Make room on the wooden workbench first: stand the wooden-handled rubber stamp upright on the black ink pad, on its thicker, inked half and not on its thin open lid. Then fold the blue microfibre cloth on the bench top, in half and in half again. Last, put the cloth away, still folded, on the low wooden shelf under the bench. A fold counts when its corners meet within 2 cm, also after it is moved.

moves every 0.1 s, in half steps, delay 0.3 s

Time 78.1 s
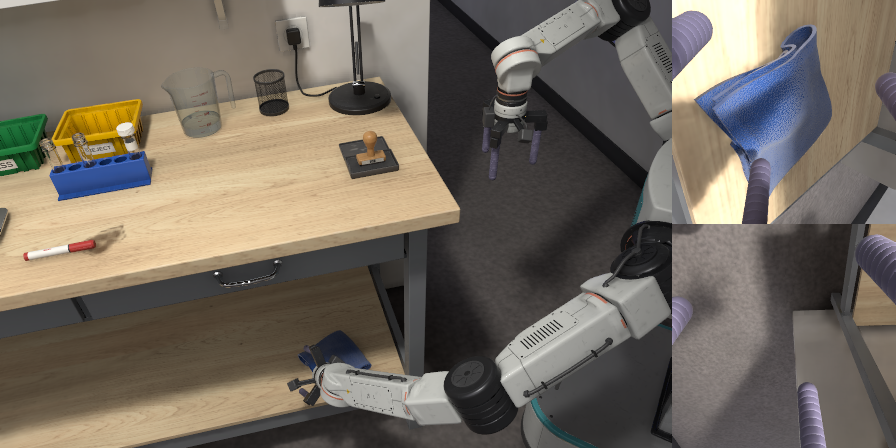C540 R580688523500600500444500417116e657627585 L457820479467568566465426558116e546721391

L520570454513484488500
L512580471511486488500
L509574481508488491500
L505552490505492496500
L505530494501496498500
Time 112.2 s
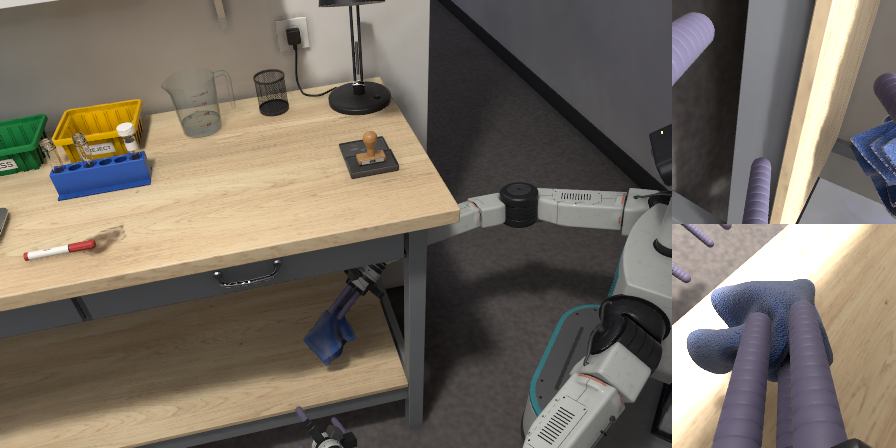C540 R471791503433554448435424505016e608752564 L452840451459545580456414526114e560767368

hold
R502496499498500499500
hold
hold
hold
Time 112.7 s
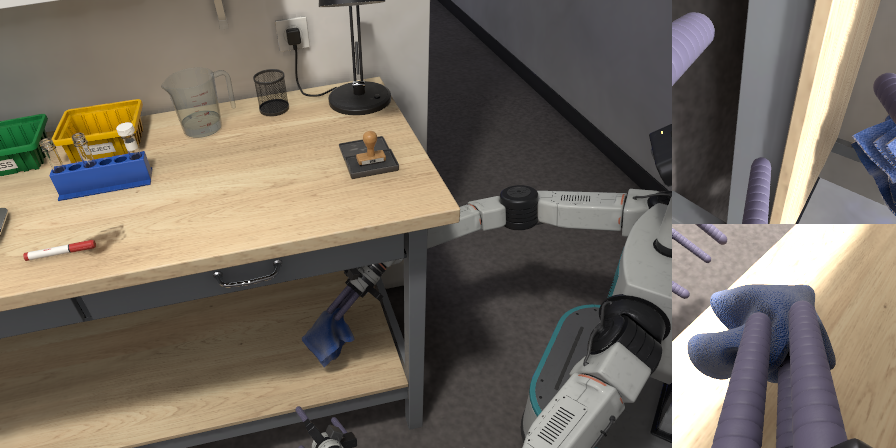C540 R470791503431550448437423510016e609754564 L452840451459545580456414526114e560767368

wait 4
R504504507500500500500
R508514514e504504507
R512526526500500500500
R513532536502498501500
R515538537504496501500
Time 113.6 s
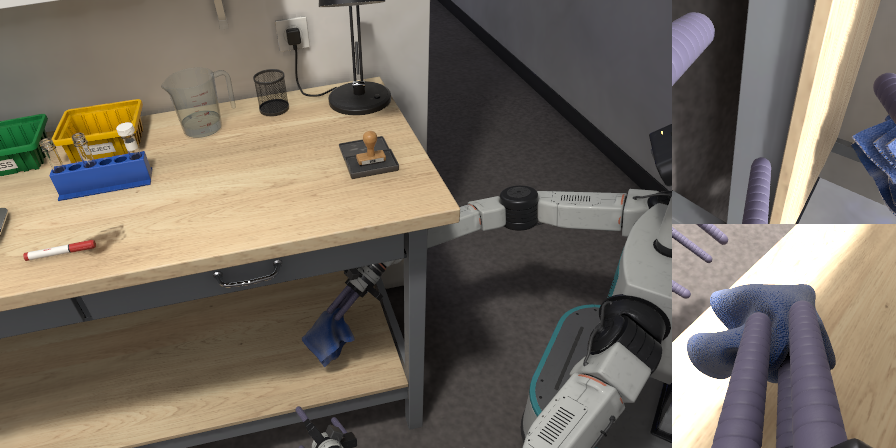C540 R470791503431550448436423510016e609755564 L452840451459545580456414526114e560767368

R515538537504498501500
R515536535504498501500
R515536535506496500500
R515536535506496500500
R516534531504496501500
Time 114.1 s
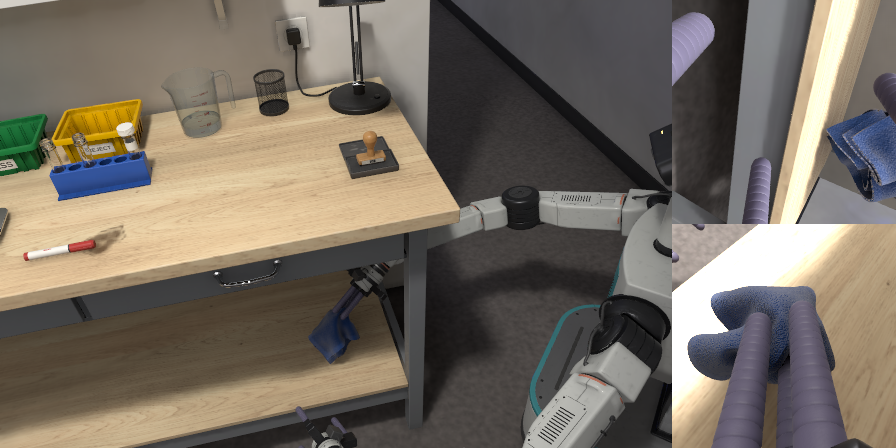C540 R474801512432552448437423507016e612759569 L452840451459545580456414526114e560767368

R512528526504498501500
R510518518504498501500
R504506507
R502500501
hold
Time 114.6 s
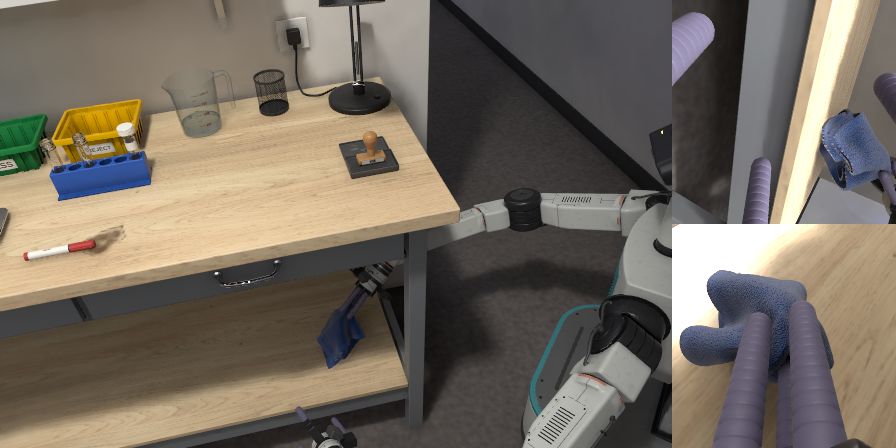C540 R477811521433554449437422501016e615764573 L452840451459545580456414526114e560767368

hold
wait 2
L502496501
L511498501500494500500
L521500500498490501500
L536504502498482499500
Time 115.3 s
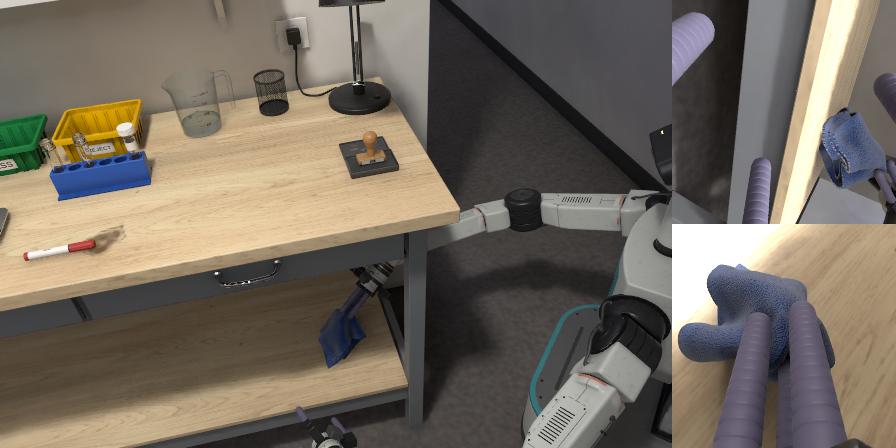C540 R477812522433554449437422500016e616764573 L452840451459545580456414526114e560767368

L549506504498476499500
R502498499502500501500 L547508502497478497500
L534504500497484497500
L525502501499486498500
R501496502 L526502503500488500500
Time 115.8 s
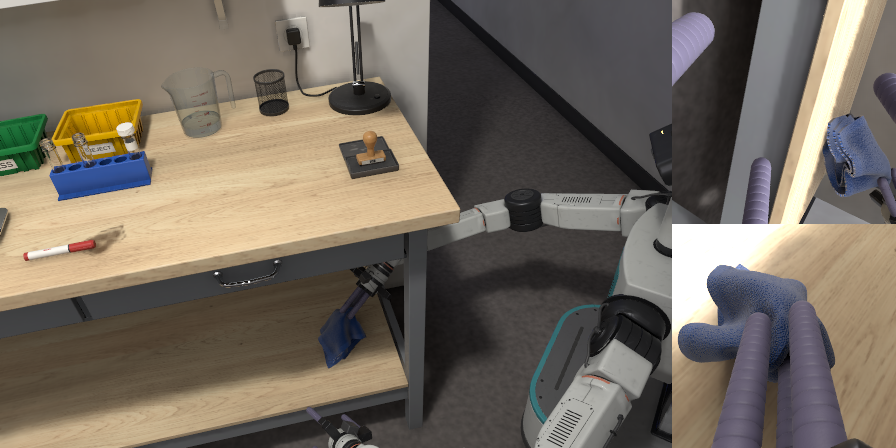C540 R477812522433554449437422499016e616764573 L461842452448547572451415520114e564762361

L526504503498488499500
L523502501498488499500
L523502499498490499500
L523504499499490498500
L519496500501490502500
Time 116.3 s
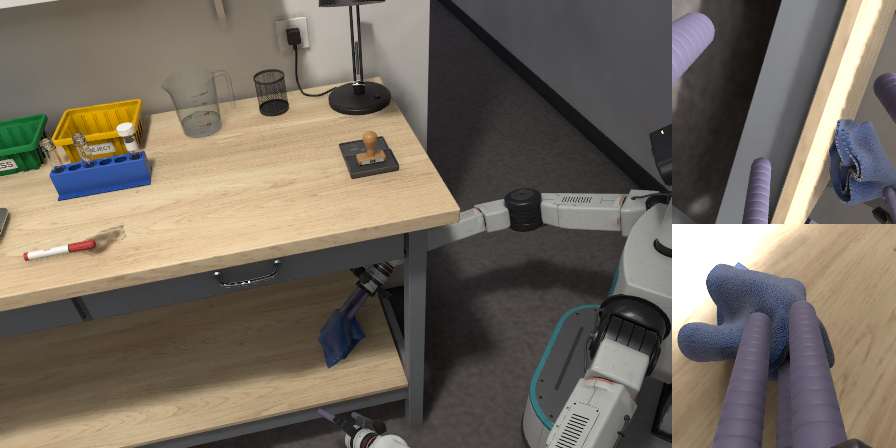C540 R477812522433555449437422499016e616764573 L467843453441549564447416515114e569762357

L521498500501492502500
L519500500500492500500e492486502
L519500500499492498500
L519498500499490498500
R502496499 L523502499498490499500
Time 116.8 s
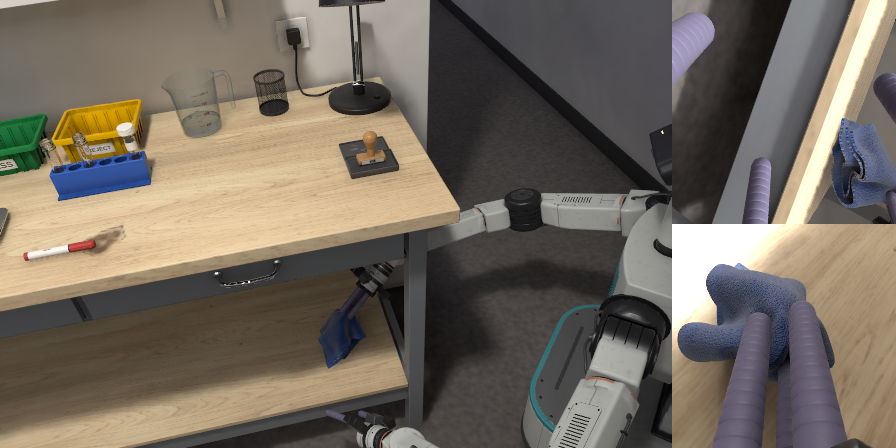C540 R477812522433555450437422499016e616764573 L473844453435550558446417511114e570759355

L538506501498482499500
L553508503498476499500e496494501
L546506501498478499500
L527502500498486499500
L515502500
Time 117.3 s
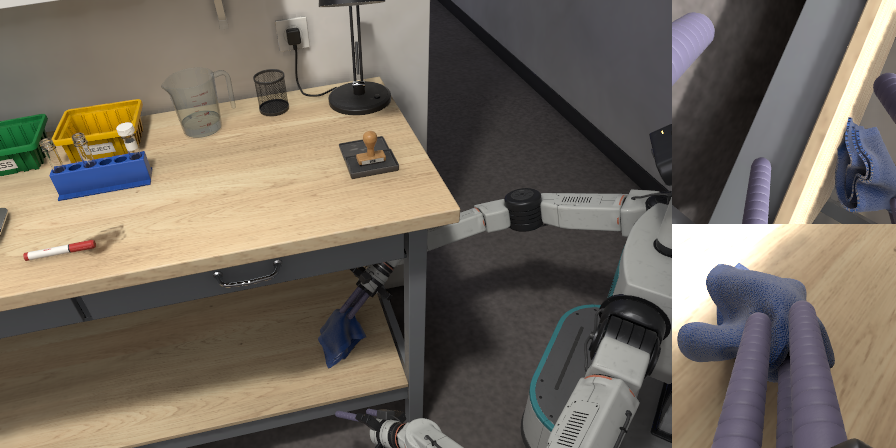C540 R477812522433555450437422499016e616764573 L481846453429552548443418505114e569756355

L504498501500498500500
L500496500
hold
hold
hold
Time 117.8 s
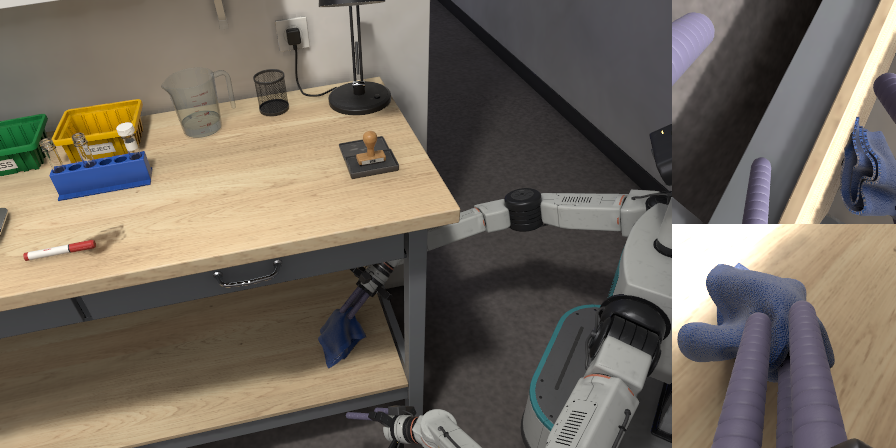C540 R477812522433555450437422499016e616764573 L486847453426553541442418500114e569755355

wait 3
R502484501498500501500 L500498500
R502468501496502501500
R502450501494504500500 L500496500
R502440499494504500500
R498440488494502500500
R491444471492502500500
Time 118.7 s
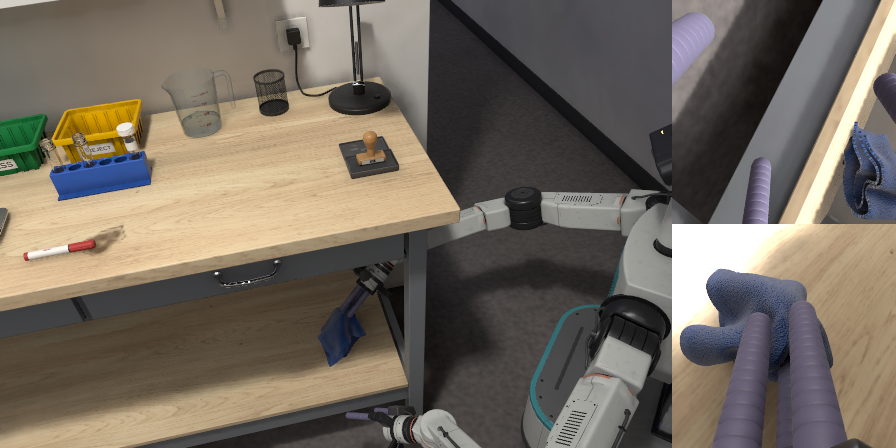C540 R477809522433554449437422501016e616763574 L486847453426553541442418500114e569756356

R487458456493504498500
R481470445496504499500
R480476441496502501500
R481480443494502500500
R484482455
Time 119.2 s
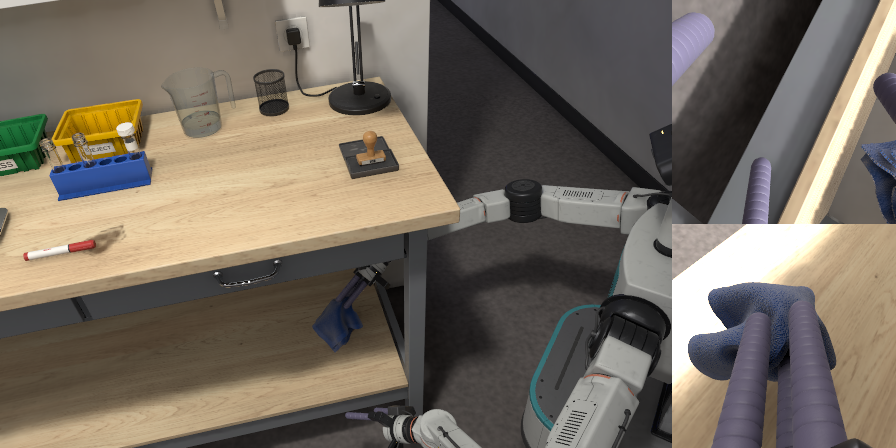C540 R476795517432551448436423507016e614756574 L486847453426553541442418500114e569755356

R490486467
R495490485
R499496498498502501500
R502498501
hold
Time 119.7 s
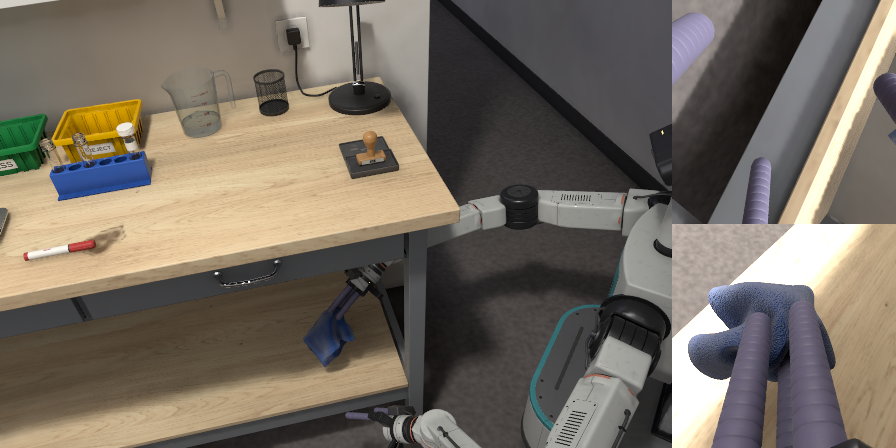C540 R470791503431550448436423510016e609754564 L486847453426553541442418500114e569755356

hold
hold
hold
R502496499
hold
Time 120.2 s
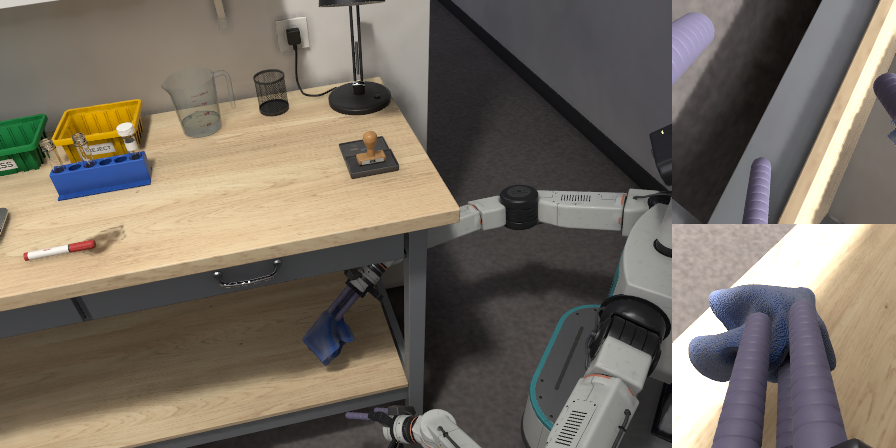C540 R470791503431550448437423511016e609754564 L486847453426553541442418500114e569755356

hold
hold
hold
hold
hold
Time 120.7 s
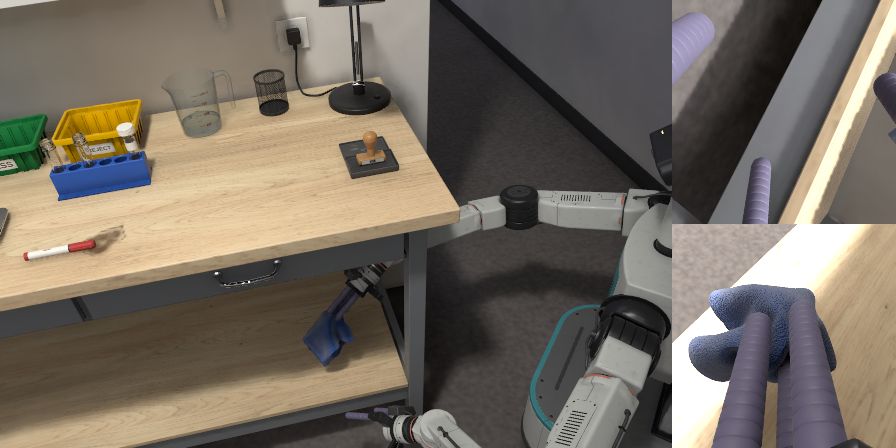C540 R470791503431550448437423511016e609754564 L486847453426553541442418500114e569755356

hold
hold
hold
hold
hold
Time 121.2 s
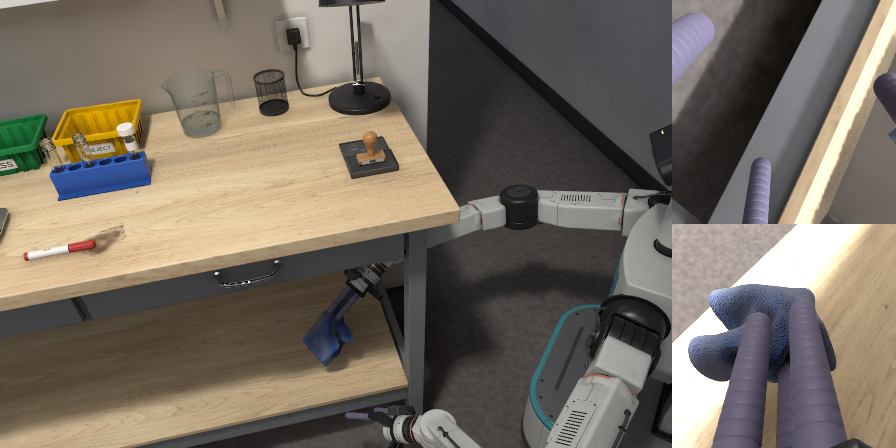C540 R470791503431550448437423511016e609754564 L486847453426553541442418500114e569755356

hold
hold
hold
hold
hold
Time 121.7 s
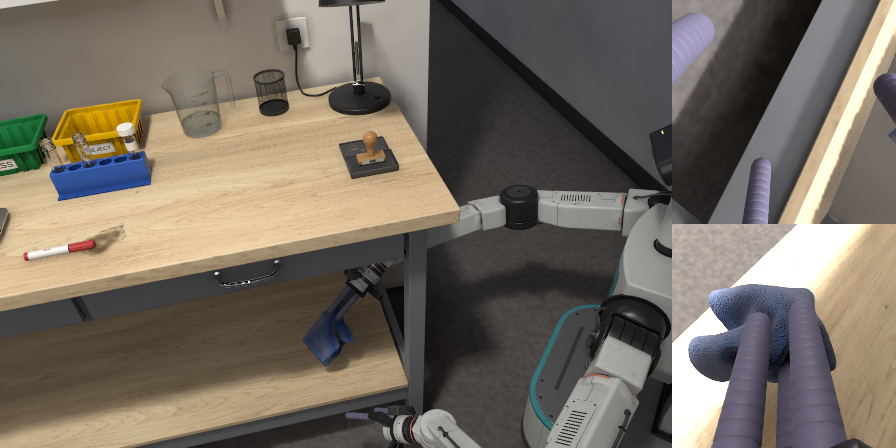C540 R470791503431550448437423511016e609754564 L486847453426553541442418500114e569755355

hold
R504498486498496499500 L503498489
R507500469498490499500 L507498475
R508502445500484500500 L509496455
R512504429500478500500 L512498442
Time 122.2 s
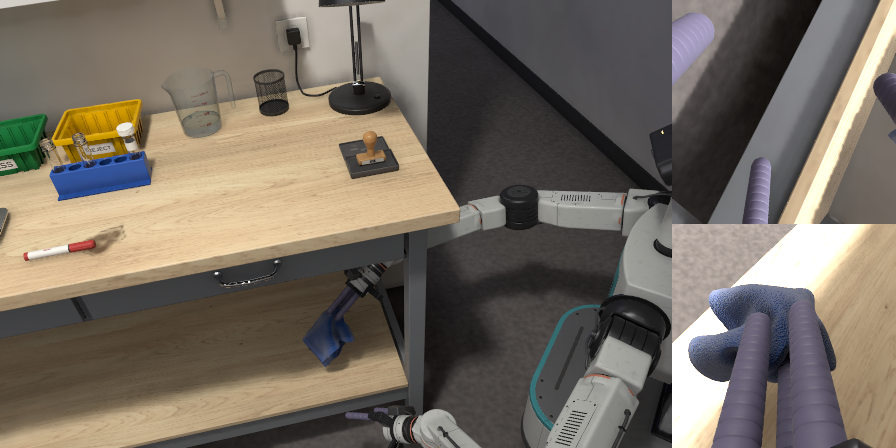C540 R470791503431550448437423511016e609754564 L486847453426553541442418500114e569755356

R515510424498478501500 L511498448
R514516429498482501500 L508498466
R514522435499488502500 L504498484
R513528446
R510538465
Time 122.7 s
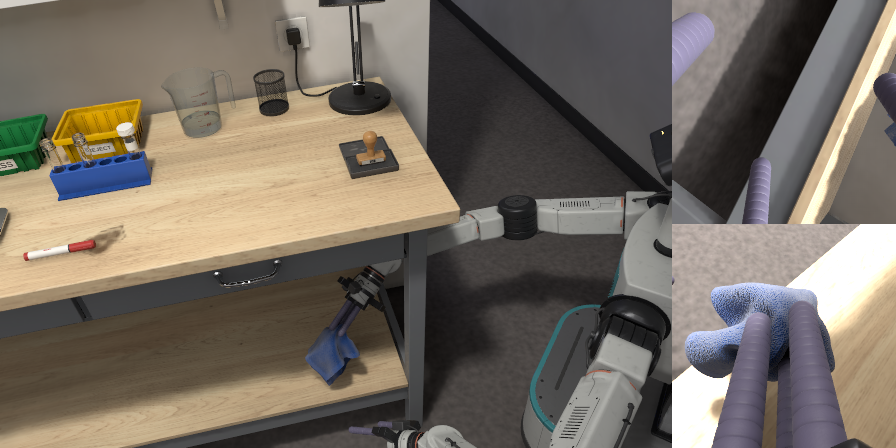C540 R472793488440550438435424501016e605756554 L488847442426553541442418500114e570745353

R507542481500498500500
R503546497
R502542508
R501528525501500502500
R498510542502502501500
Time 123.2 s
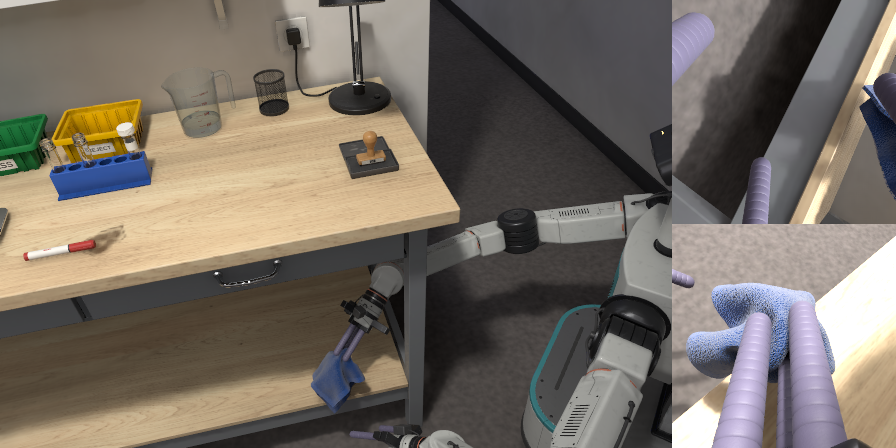C540 R474803475443550435436424498016e604762546 L488847440426553541442418500114e570743353

R497500551502502501500
R497498551502502501500
R497498551502502501500
R499500552503502503500
R504502553505502503500
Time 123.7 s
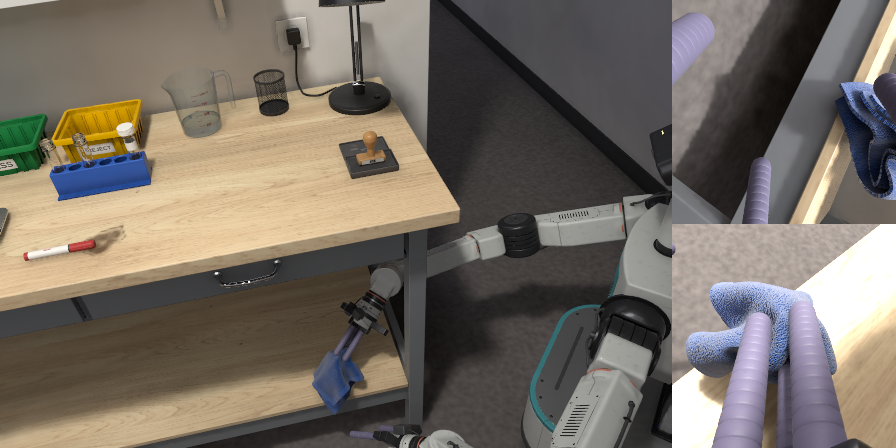C540 R473810483442551437436423498016e605765547 L488847440426553541442418500114e570743353

R507504556507502504500
R509506556507500504500
R511508557509500503500
R514510559509500503500
R513508557510500505500
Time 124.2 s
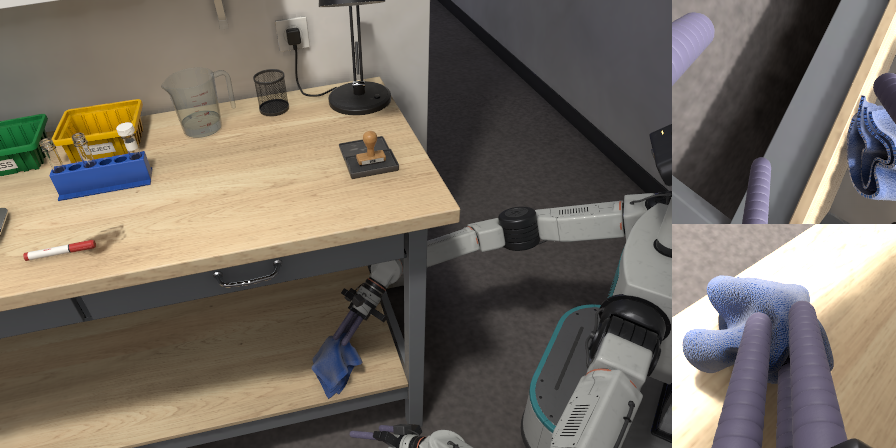C540 R473811498439552441437422496016e608765555 L488847440426553541442418500114e570743353

R512508547509500503500e511494530
R508504533507500502500
R503500518505500503500
hold
hold
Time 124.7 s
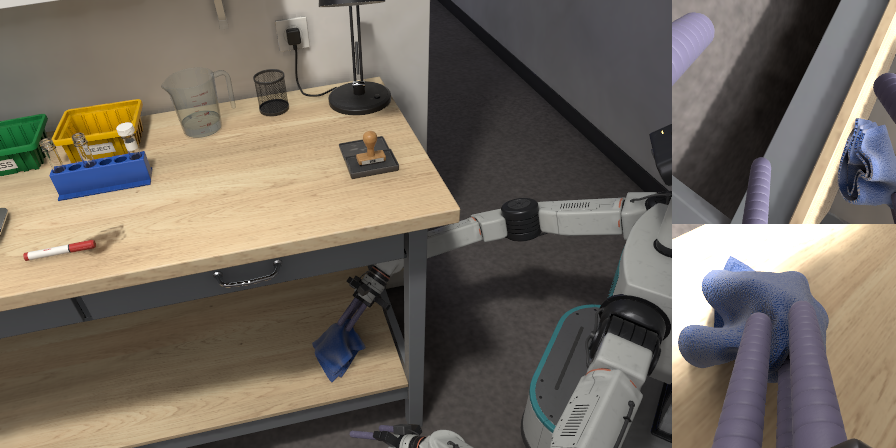C540 R476814513437555445439421490016e612765565 L488847440426553541442418500114e570743353

hold
hold
R505502509504500501500
R508510519509498503500
R511518528514494504500
R514526533516492504500
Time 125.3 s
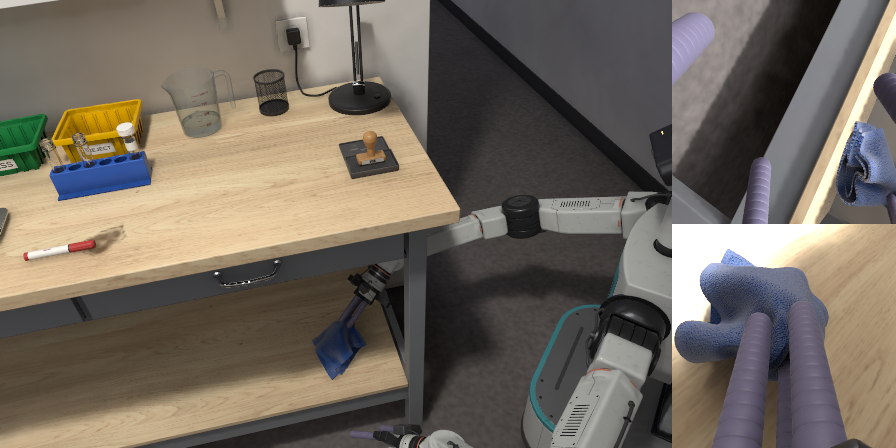C540 R476815515437556446440421489016e612765567 L488847440426553541442418500114e570743353

R515528535518492505500
R514526533518492505500
R511526530516490504500
R511526530516490504500
R512528526516492504500
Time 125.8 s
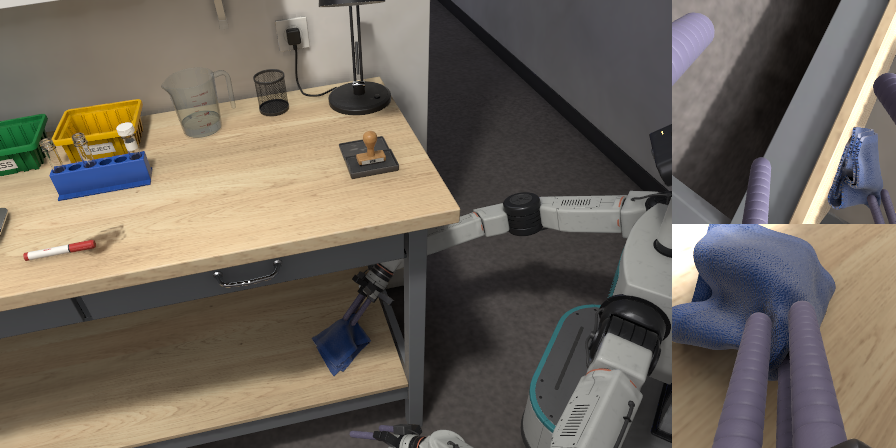C540 R479822524438561451443422475016e614766570 L488847440426553541442418500114e570743353

R509526524513494502500
R504524513509494501500
R498522501
R494518495
R494514495
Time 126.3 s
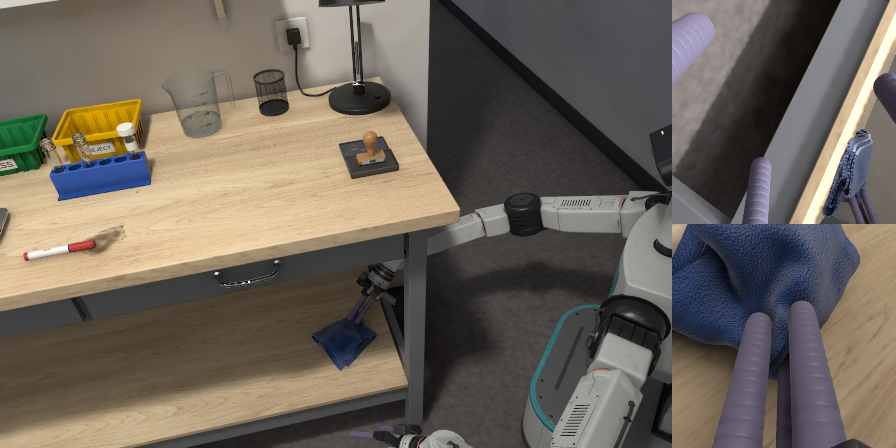C540 R482830531440565454447424462015e616767572 L488847440426553541442418500114e570743353

R499508496502500501500
hold
R502504499
hold
hold
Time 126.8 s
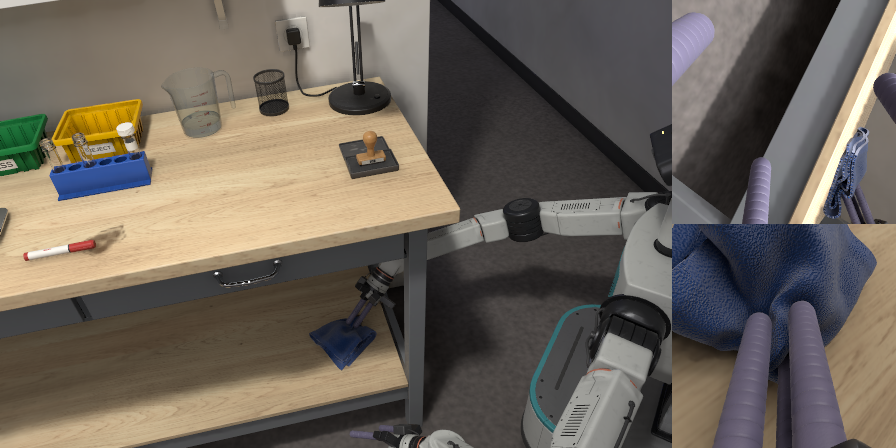C540 R480833530440566455448425460015e614769567 L488847440426553541442418500114e570743353

R499500498500500500512
R499498496500500500526
R498496494
R496496495500498500533
R497496497
R499496496500500500514
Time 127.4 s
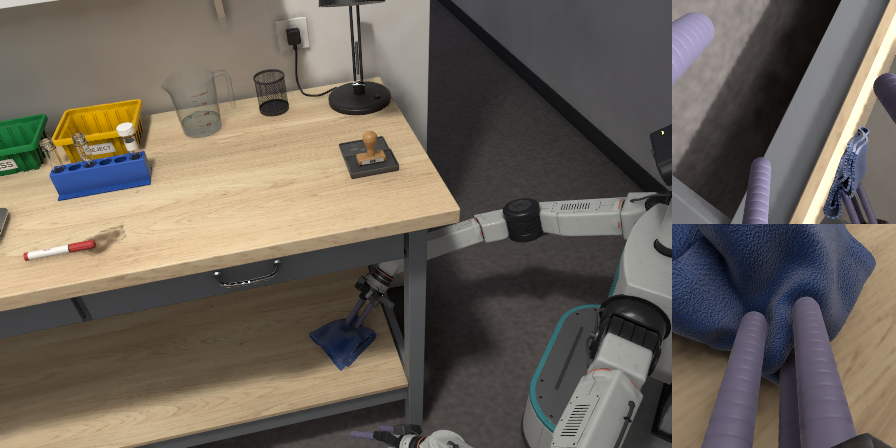C540 R480833530440565455448424461031e614769567 L488847440426553541442418500114e570743353

R499496496
R499496496500500500513
R497496497
R499496496
R499486496
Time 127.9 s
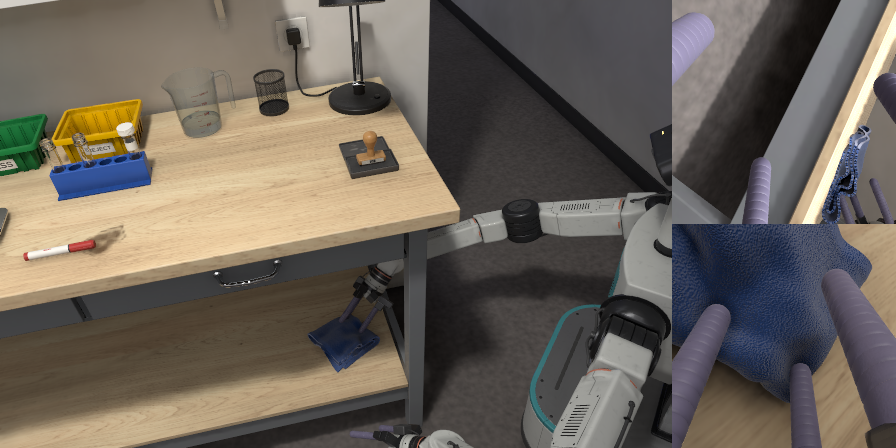C540 R479832529440565454448424460074e613768566 L488847440426553541442418500114e570743353

R501472496
R499450484502500499500
R494434466503500497500
R487446437503500495500
R482470413505500494500
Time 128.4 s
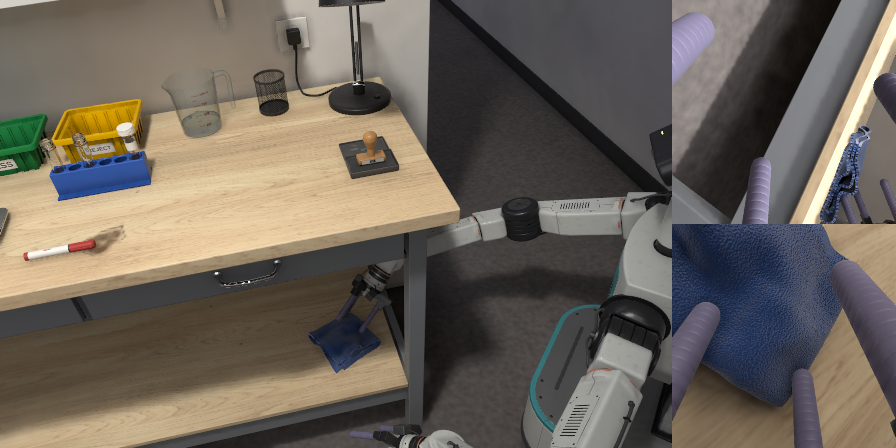C540 R478827528440566454448425460082e612767566 L488847440426553541442418500114e570743353

R480484408505500494500
R481486418505502494500
R488490441505502496500
R495492464503500497500
R498496486
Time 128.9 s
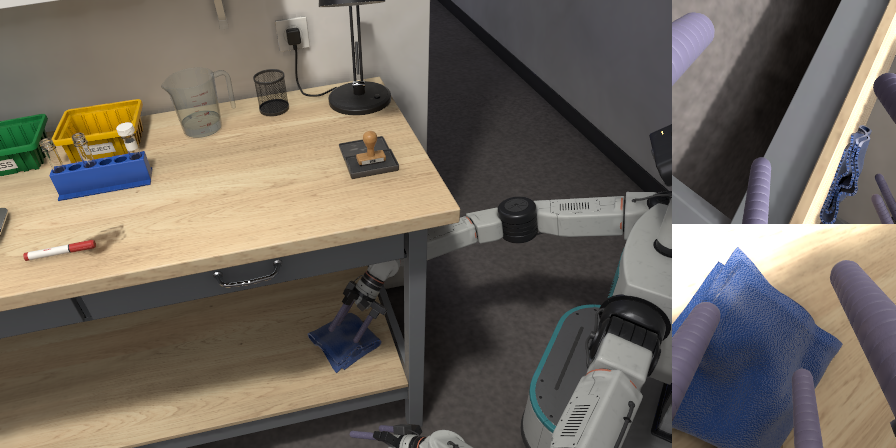C540 R473818508443570457444429458082e606758555 L488847440426553541442418500114e570743353

R501496496
hold
hold
R507498508499500502497 L499490502498504501500
R511498522497500505491 L497480503495510504493
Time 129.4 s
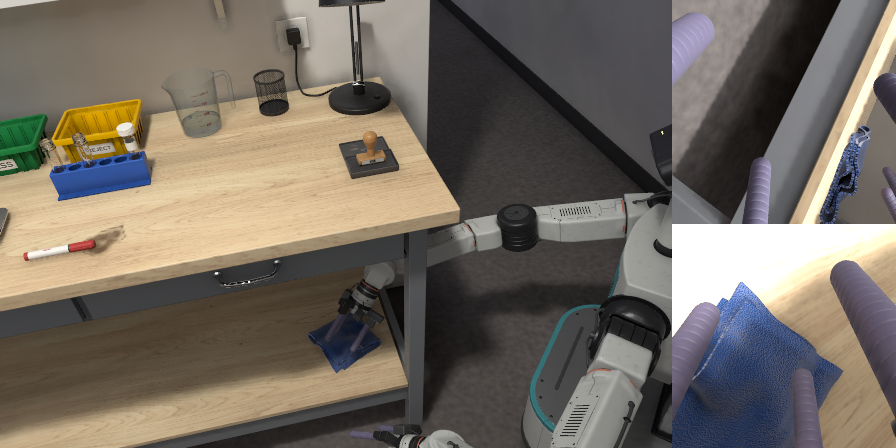C540 R472817501445572458443431456082e603756544 L488847440426553541442418500114e570743353

R520500544495502506500 L491464505494518506500
R529502560494502508485 L485452507490524507485
R534504577491500511500 L484442509488530508500e512464492
R537508579491500511497 L483438512488532508492e514466492
R531524568492502509500 L480434510486534510500e513468494
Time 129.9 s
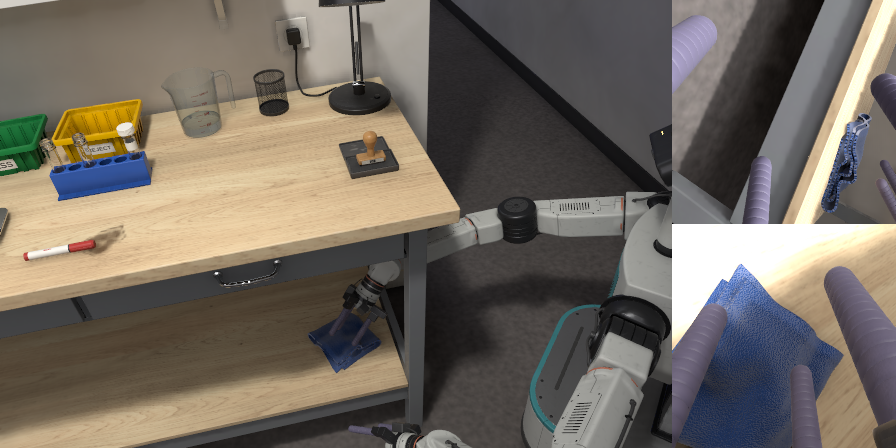C540 R475817508442569457444428458068e605757554 L487842440428553546445417509100e570740353

R526538551495500506500 L484440509486534510493
R515534529497500503500 L490460509490524507500
R507518510 L494474508493514504500
R505512503 L497482509497510503500
R503510503 L496484507497510503500
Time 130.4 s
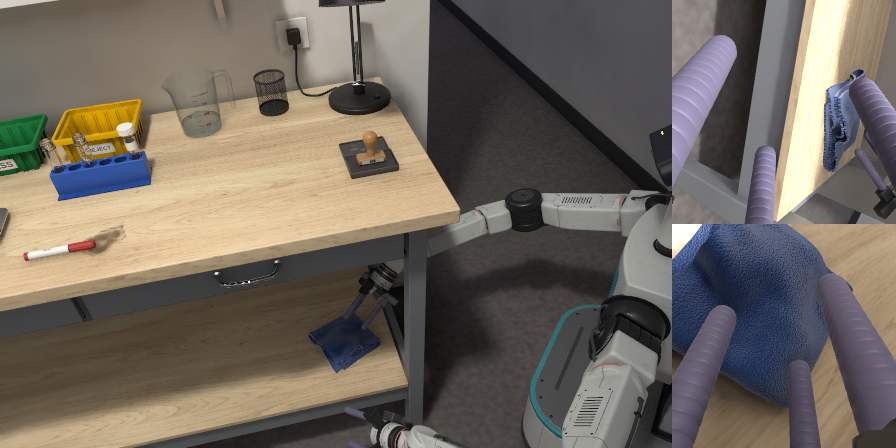C540 R482824526437562454450422463062e617766575 L482826443439553559459416534084e574730351

R501512504 L496482507497510503500
R503512503 L498482507497510503500
R505510503 L499484509495510504492
R502506501 L498486515495510504500e499520496
R500504500e496500493 L500488519497512503500
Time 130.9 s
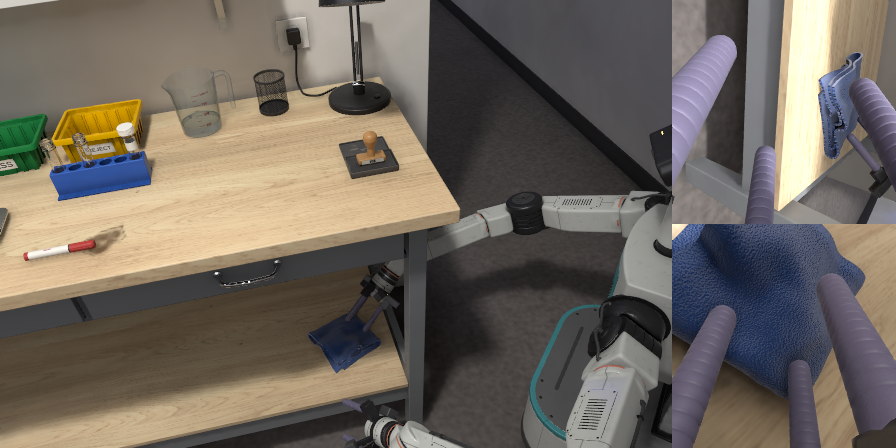C540 R483828527436562454450421464062e618769575 L481822445444554563465416542084e575731350

R500504500 L500486521497512503500
R502502499 L501484523495514504500
R502508499 L501490523493514504493
L502488539492520507500
R502502501 L505490563490528507493
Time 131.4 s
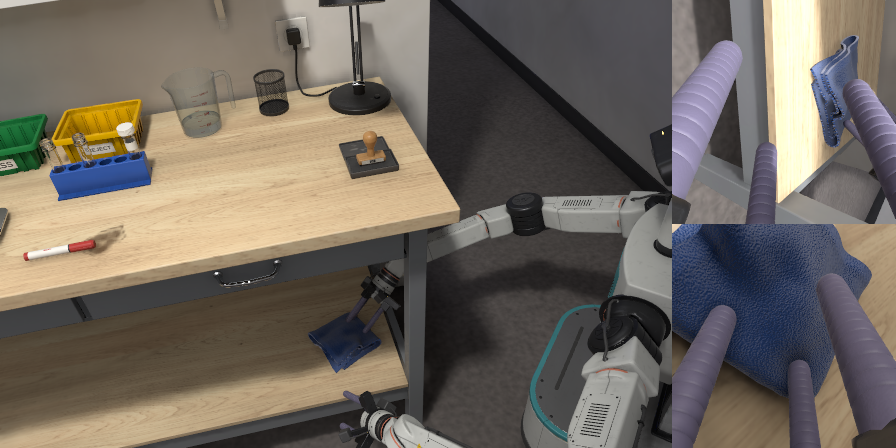C540 R483830527436561454450421464062e618770574 L481819449449555566472417548076e576735349

L507492577486532508500
L511496583486532510494
L511496583486532510500
R502500499 L510498583486534508493
L511498584486534508500
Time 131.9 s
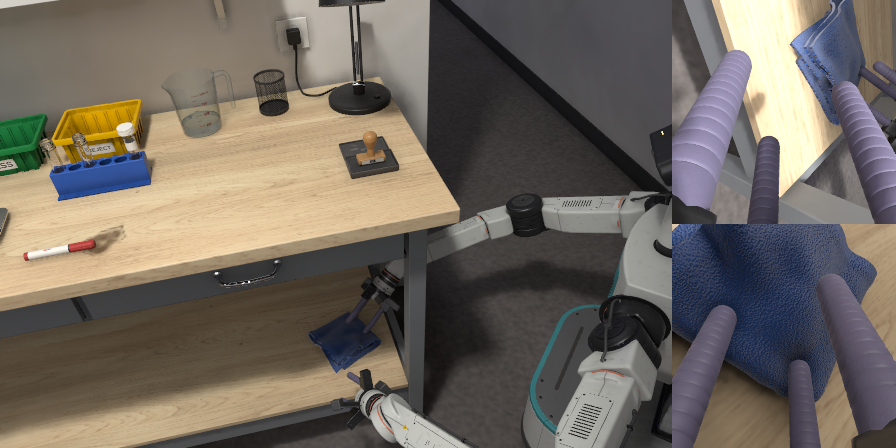C540 R483831527436561453450421464062e618770574 L481817465462560571491422561057e570741353

L510498583486532510493
L509496583486532510500
L510498581486532510494e455538564
L511498576486530510500e458538567
L509500570488528508500
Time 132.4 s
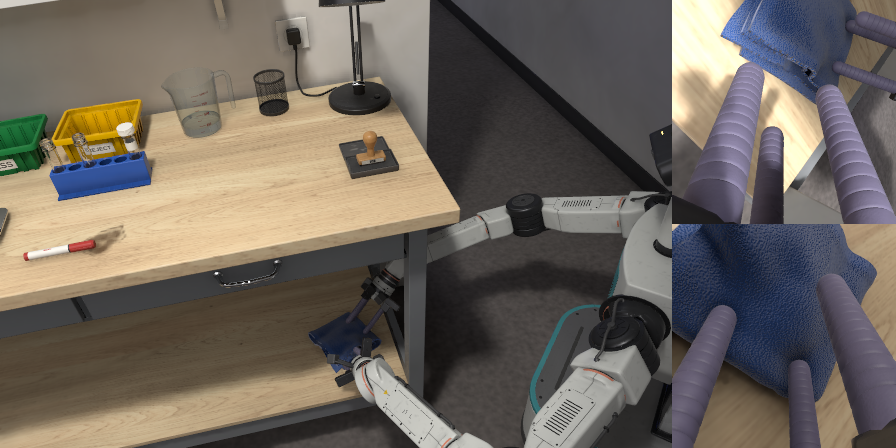C540 R483831527436561454450421464062e618770574 L484817487479566572519431569041e558752365

L507496556492522507500
L504496534495512504500
L503498516497506503500
hold
L500498500500500500500
